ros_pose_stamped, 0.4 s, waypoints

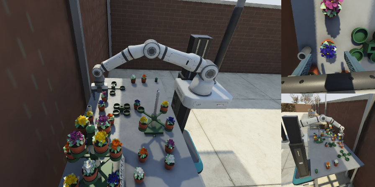R 14 -716 854, 0 0 -100, -10 99 0, 78. Base. Camera 914 -534 1506, -83 10 -55, 8 99 7
pose: {position: {x: 0.0136, y: -0.7160, z: 0.8543}, orientation: {x: -0.051, y: 0.999, z: -0.001, w: 0.000}}
gripper: {position: 0.0780}
base: {forward: 0.0000, left: 0.0000, turn_left: 0.000}

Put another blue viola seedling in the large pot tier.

pose: {position: {x: 0.0151, y: -0.7162, z: 0.7874}, orientation: {x: -0.051, y: 0.999, z: -0.001, w: 0.000}}
base: {forward: -0.0002, left: 0.0000, turn_left: 0.000}
